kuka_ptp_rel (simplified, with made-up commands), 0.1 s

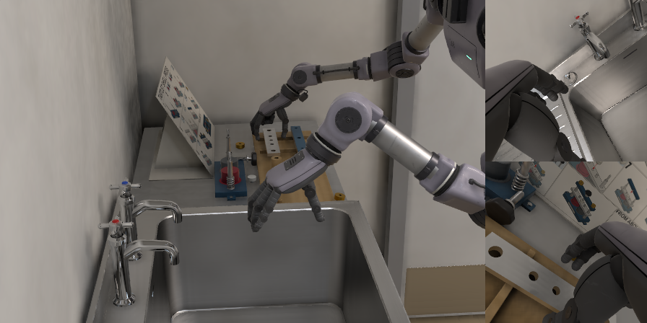R joints 5 45 71 57 -45 -19, 472 -603 48, 2 0 -100, 100 0 2, 68, tips 15 7 124, 24 91 126, 5 90 125, -11 40 66, -27 38 60. L joints 17 41 115 37 -89 16, 520 425 293, 0 0 -100, -100 0 0, 96, tips 15 12 123, 26 -105 124, 5 -106 125, -16 -106 122, -40 -102 103. Torso joints 588. Base. Camera 634 1608 923, -3 -92 -40, -100 4 -3

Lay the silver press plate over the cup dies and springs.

R: PTP_REL {A1 0.34, A2 -0.40, A3 -0.93, A4 0.17, A5 0.30, A6 -0.88}
R: GRIP(54.6)
R: SET_thumb({thumb_x 0.0, thumb_y 2.0, thumb_z 0.0})
R: SET_index({index_x -0.3, index_y -2.7, index_z 0.0})
L: PTP_REL {A1 -0.06, A2 0.02, A3 0.05, A4 0.01, A5 0.01, A6 0.04}
